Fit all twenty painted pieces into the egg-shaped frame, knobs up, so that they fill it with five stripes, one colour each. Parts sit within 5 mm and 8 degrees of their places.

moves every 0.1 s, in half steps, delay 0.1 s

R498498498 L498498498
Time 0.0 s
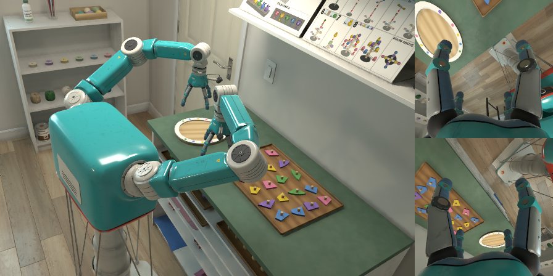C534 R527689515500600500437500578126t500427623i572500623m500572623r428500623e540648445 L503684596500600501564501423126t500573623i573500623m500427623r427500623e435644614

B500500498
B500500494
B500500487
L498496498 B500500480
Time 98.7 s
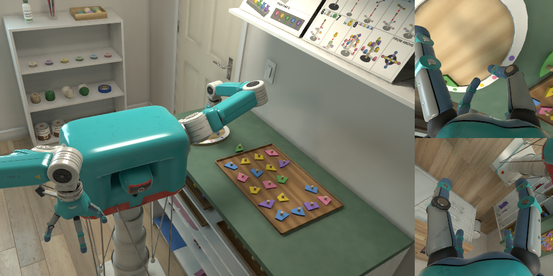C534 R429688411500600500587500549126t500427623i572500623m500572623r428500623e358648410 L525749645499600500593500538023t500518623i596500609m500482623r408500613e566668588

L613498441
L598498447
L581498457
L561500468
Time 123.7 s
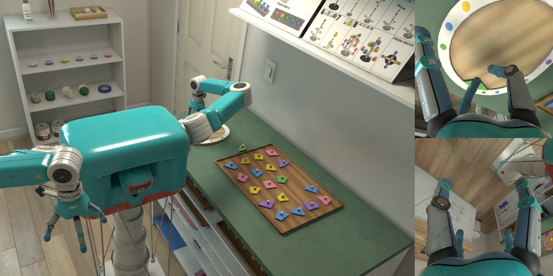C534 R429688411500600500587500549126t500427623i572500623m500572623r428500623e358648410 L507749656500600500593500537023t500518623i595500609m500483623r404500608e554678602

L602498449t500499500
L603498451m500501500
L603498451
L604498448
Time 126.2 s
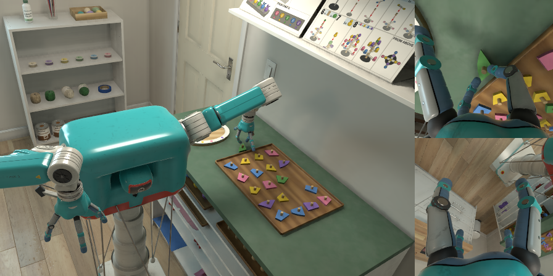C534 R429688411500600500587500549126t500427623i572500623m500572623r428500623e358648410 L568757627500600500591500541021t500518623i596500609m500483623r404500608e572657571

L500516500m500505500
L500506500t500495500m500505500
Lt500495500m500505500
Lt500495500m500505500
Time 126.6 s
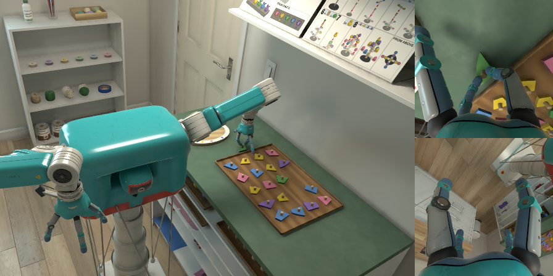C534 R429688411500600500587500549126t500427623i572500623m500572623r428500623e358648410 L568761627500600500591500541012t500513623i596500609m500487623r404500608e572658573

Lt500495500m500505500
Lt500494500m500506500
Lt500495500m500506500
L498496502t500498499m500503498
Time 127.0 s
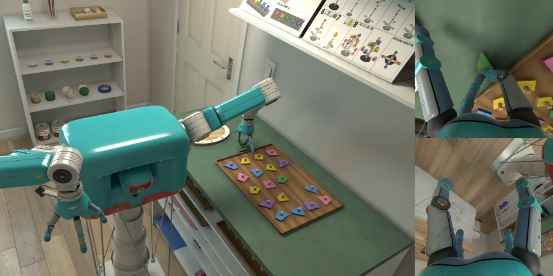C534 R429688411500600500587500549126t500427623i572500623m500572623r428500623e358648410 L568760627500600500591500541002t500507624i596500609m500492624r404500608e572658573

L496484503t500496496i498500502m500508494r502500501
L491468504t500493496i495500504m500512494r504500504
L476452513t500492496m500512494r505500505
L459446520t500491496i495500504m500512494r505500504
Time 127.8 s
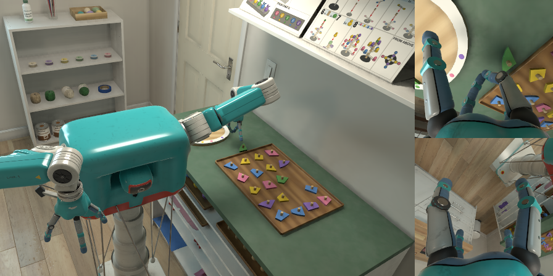C534 R429688411500600500587500549126t500427623i572500623m500572623r428500623e358648410 L551746635500600500592500540000t500504623i588500615m500496623r413500616e571657573

L385496558500506500500t500495497i494500504m500508496r503500502
L385498558500506500500t500498498i497500502m500504497r501500500
L384498556500506500500i499500500r498500499
L384500556i503500498m500504497
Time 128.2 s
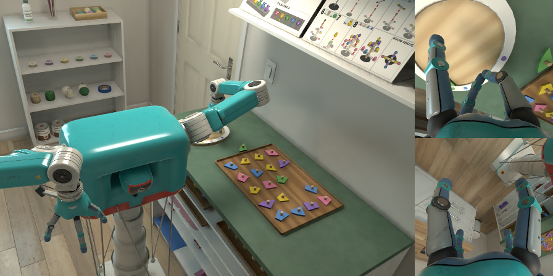C534 R429688411500600500587500549126t500427623i572500623m500572623r428500623e358648410 L529746646500600500593500537000t500504623i583500619m500495623r415500618e566668588

L385502558500504500500t500497498r499500499
L388506555500504500500i503500498r499500499
L403514546500504502500r499500499
L421522537i501500499m500504498r501500500
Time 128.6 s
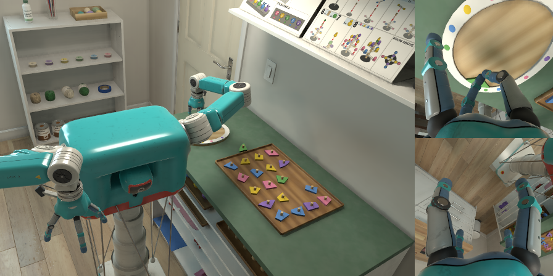C534 R429688411500600500587500549126t500427623i572500623m500572623r428500623e358648410 L504747657500600499594500534000t500505623i585500617m500495623r414500616e551679604

L446526526502502500500
L465526519t500498499r501500501
L483522509
L494514503
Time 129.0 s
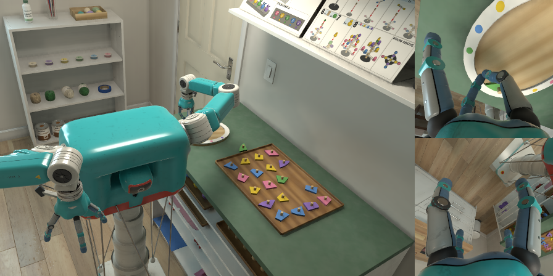C534 R429688411500600500587500549126t500427623i572500623m500572623r428500623e358648410 L491753664500600500595500532000t500505623i586500616m500495623r414500616e539685611

L498506500
L500502500r499500499
hold
Lt500498498
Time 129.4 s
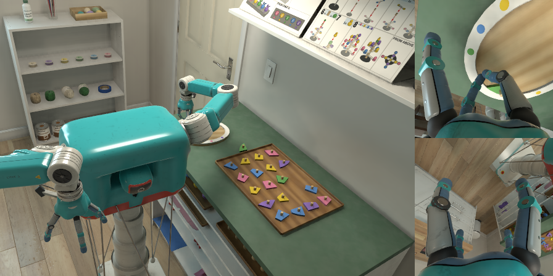C534 R429688411500600500587500549126t500427623i572500623m500572623r428500623e358648410 L490755664500600500595500532000t500505623i586500616m500495623r413500616e538687612

Lr501500500
hold
L500496500r501500500
L509488496t500501500i502500498m500499499r497500498
L521478490t500509501i507500495m500491501r493500495
L537476481t500513501i509500493m500486501r491500493
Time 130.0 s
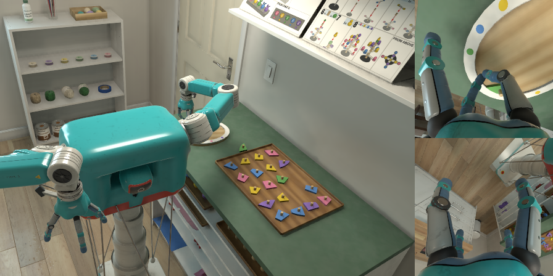C534 R429688411500600500587500549126t500427623i572500623m500572623r428500623e358648410 L490754664500600500595500532000t500505622i586500616m500495622r414500616e539686611

L556478473r492500494
L575484464i505500496
L588488457t500502500m500497500r498500499
L597494452r499500500
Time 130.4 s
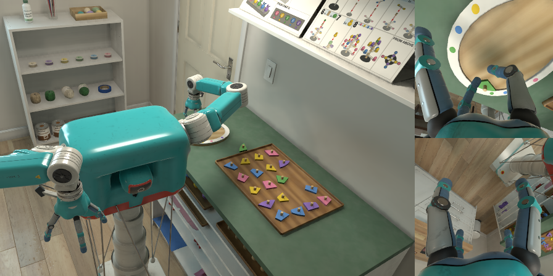C534 R429688411500600500587500549126t500427623i572500623m500572623r428500623e358648410 L503750658500600500595500532022t500518623i595500609m500483623r404500609e550680605

L604496448
L606498448t500499500
L604498448m500501500
L604498448
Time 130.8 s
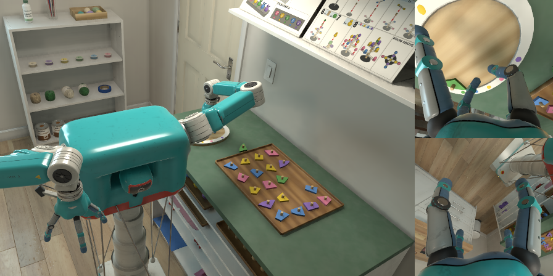C534 R429688411500600500587500549126t500427623i572500623m500572623r428500623e358648410 L525749648500600500595500532023t500518623i597500608m500482623r405500610e564670591

L605498450498498500500r498500498
L605498450
L603498451
L592498457500500498500
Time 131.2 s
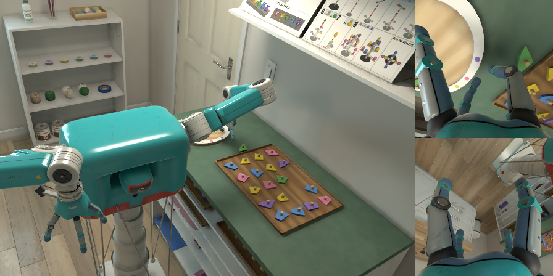C534 R429688411500600500587500549126t500427623i572500623m500572623r428500623e358648410 L547749637499600500594501533021t500517623i597500608m500483623r405500610e570660577

L575500464
L556500473
L541498482
L524498489
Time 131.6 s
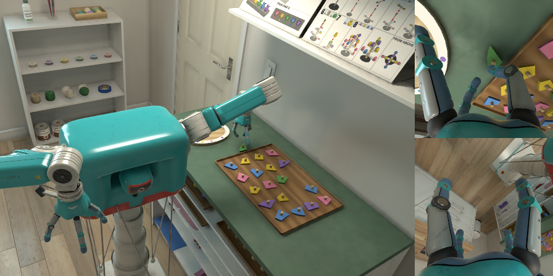C534 R429688411500600500587500549126t500427623i572500623m500572623r428500623e358648410 L563749629500600500594500533021t500517623i597500608m500483623r405500610e572654569

L515500493
L506500497
L502498500
L500498500
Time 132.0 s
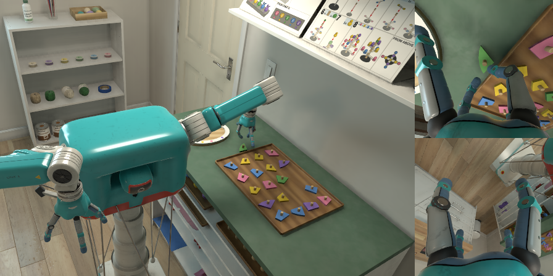C534 R429688411500600500587500549126t500427623i572500623m500572623r428500623e358648410 L568749627500600500594500533021t500517623i597500608m500483623r405500610e572653568

hold
hold
L502518502500490500500
L505534503500482500500
L503536504500486500500
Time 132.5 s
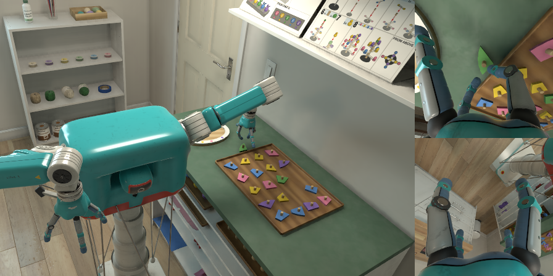C534 R429689411500600500587500549126t500427623i572500623m500572623r428500623e358648410 L568752627500600500593500537021t500517623i597500608m500483623r405500610e572654568

L500528502
L498524500
L500520500t500496500m500504500
L500514500t500495500m500505500
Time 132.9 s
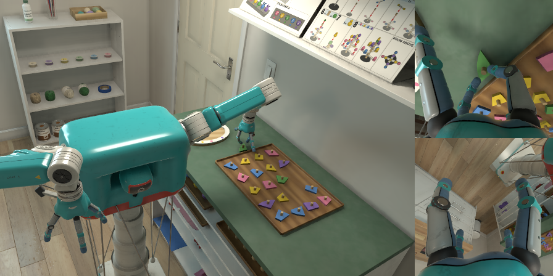C534 R429688411500600500587500549126t500427623i572500623m500572623r428500623e358648410 L569758627500600500591500541021t500517623i597500608m500483623r405500610e572657572

L500506502t500495500
Lt500495500m500505500
Lt500495500m500505500
Lt500495500m500505500
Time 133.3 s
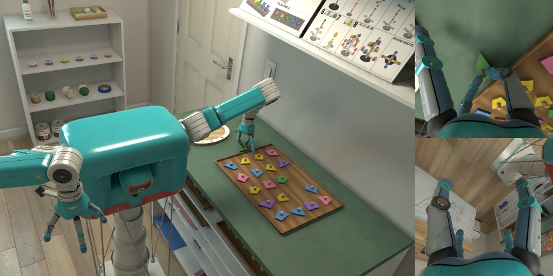C534 R429688411500600500587500549126t500427623i572500623m500572623r428500623e358648410 L569760627500600500591500541010t500511623i597500608m500488623r405500610e572658573

Lt500495500m500506500
Lt500495500m500506500
Lt500495500m500506500
Lt500497498i499500501m500506497r499500499
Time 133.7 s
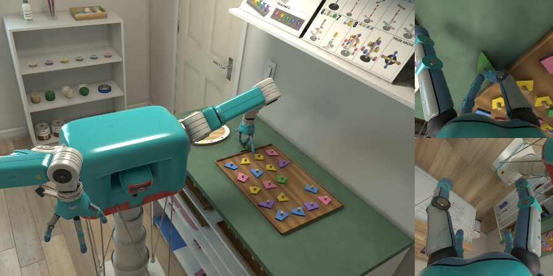C534 R429688411500600500587500549126t500427623i572500623m500572623r428500623e358648410 L569760627500600500591500541000t500506623i597500608m500493624r405500610e572658573

L500496500t500491495i498500502m500513492r501500501
L496484503t500490494i494500505m500515491r504500503
L491466506t500492496i493500505m500512494r506500505
L476452513t500491496i494500505m500513493r506500505
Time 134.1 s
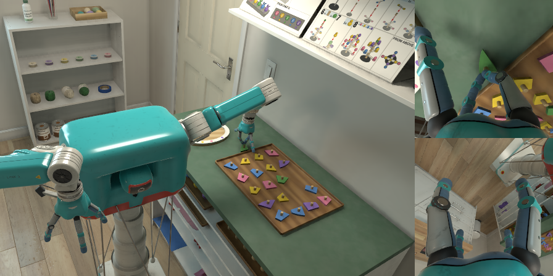C534 R429688411500600500587500549126t500427623i572500623m500572623r428500623e358648410 L568758627500600500591500541000t500504623i593500611m500495623r408500612e572657572

L457448520t500491495i495500504m500514492r505500504
L431452533500502500500t500489494i494500504m500515490
L410460543t500490494i496500503m500515491
L393476550500502500500t500489493i498500501m500516489
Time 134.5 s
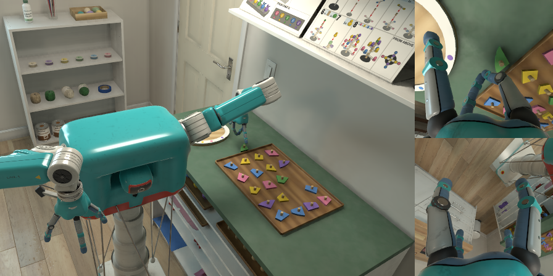C534 R429689411500600500587500549126t500427623i572500623m500572623r428500623e358648410 L559749631500600500591500541000t500504623i588500615m500495624r413500616e572656571

L384488556500504500500t500491495i496500502m500514492r502500501
L382496556500504500500t500497498i498500501m500505497
L382498556500504500500r499500499
L382498556500504502500t500498498m500505497r498500499
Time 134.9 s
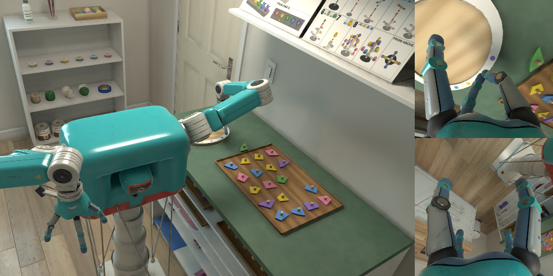C534 R429688411500600500587500549126t500427623i572500623m500572623r428500623e358648410 L532746644500600500592500538000t500504623i583500618m500495624r415500618e568664584

L382498556500504502500i501500499r499500499
L384502556500504500500i502500499r499500499
L388506555i502500498m500505497r498500498
L401514547500502500500t500497498r500500499
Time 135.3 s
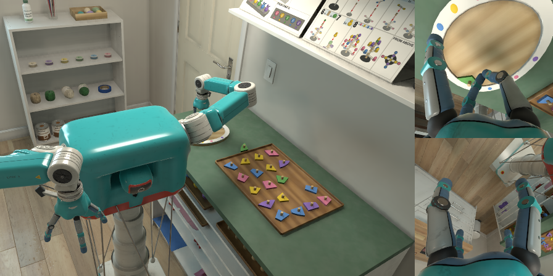C534 R429688411500600500587500549126t500427623i572500623m500572623r428500623e358648410 L507746656500600500594500535000t500505623i585500617m500495624r414500616e556676600

L419522537i501500499
L446528526502502500500r501500501
L466528516m500504497
L483520509
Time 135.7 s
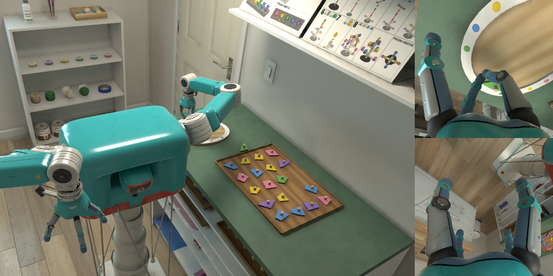C534 R429688411500600500587500549126t500427623i572500623m500572623r428500623e358648410 L492751663500600500594500534000t500505623i586500616m500495623r414500616e541685610

L492514503
hold
L500502500
Lt500498498
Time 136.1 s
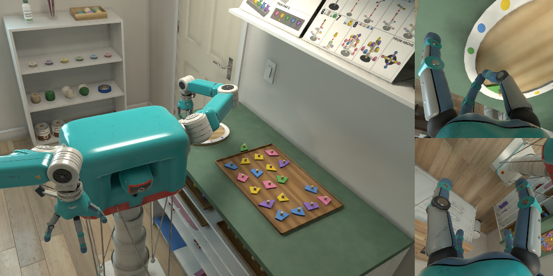C534 R429688411500600500587500549126t500427623i572500623m500572623r428500623e358648410 L490754664500600500594500534000t500505623i586500616m500495623r414500616e539687612

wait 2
L509488496t500499499i501500499m500502498r499500499
L523478490t500505500i505500497m500495500r495500496
L539474481t500512501i508500494m500488501r491500493
L558478471t500514501i508500494m500486501r491500493
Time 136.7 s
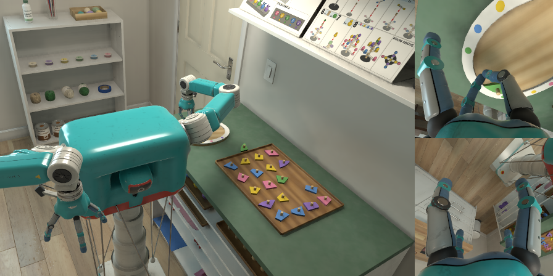C534 R429688411500600500587500549126t500427623i572500623m500572623r428500623e358648410 L492752663500600500594500534000t500506622i587500615m500494622r413500616e541685610

L577484464t500510501i505500495
L592490457i503500497m500494500
L601494451t500501500i503500497m500498500
L606496448t500499500
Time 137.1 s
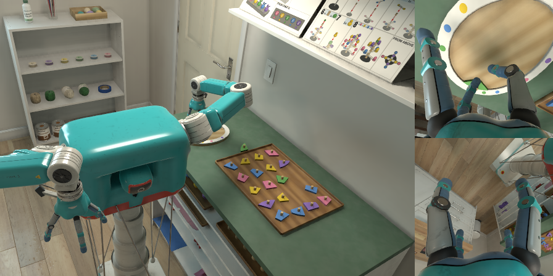C534 R429688411500600500587500549126t500427623i572500623m500572623r428500623e358648410 L508749655500600501594500534024t500519623i593500612m500482623r405500609e554678602

L606498448
L606500448498502500500m500501500
L606498448
L608498448t500499500
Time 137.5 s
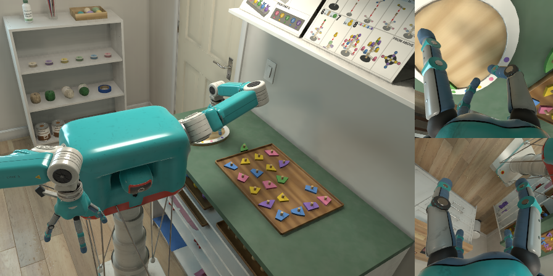C534 R429688411500600500587500549126t500427623i572500623m500572623r428500623e358648410 L531749644500600500594500534023t500518623i592500612m500481623r404500609e566667587

L608498448m500501500
L607498450
L592498457
L577500464
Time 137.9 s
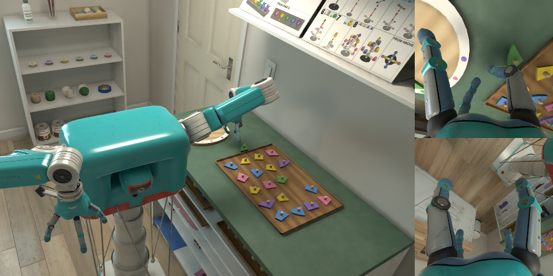C534 R429688411500600500587500549126t500427623i572500623m500572623r428500623e358648410 L554749633500600500594500533022t500517623i592500612m500482623r404500609e571657574

L558500473
L543500480
L526498487
L515498493
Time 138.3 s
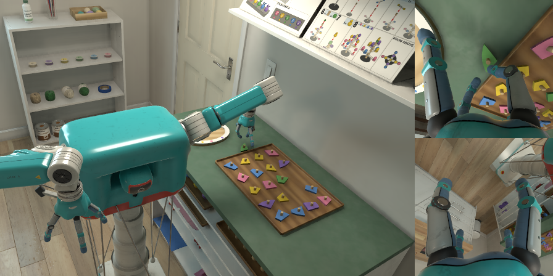C534 R429688411500600500587500549126t500427623i572500623m500572623r428500623e358648410 L568749627500600500594500533021t500517623i592500612m500483623r404500609e572653568

hold
L502498502
L500498502
hold
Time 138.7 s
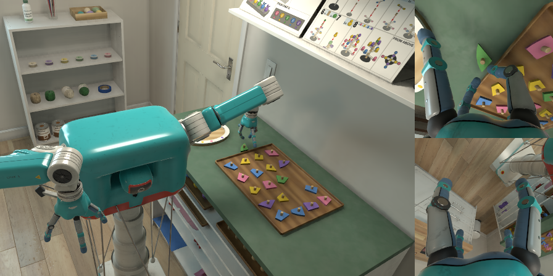C534 R429688411500600500587500549126t500427623i572500623m500572623r428500623e358648410 L570749626500600500594500533021t500517623i592500612m500483623r404500609e572653567

hold
L499516508500486500500
L501534514500474500500
L500536512500480500500
L499528506
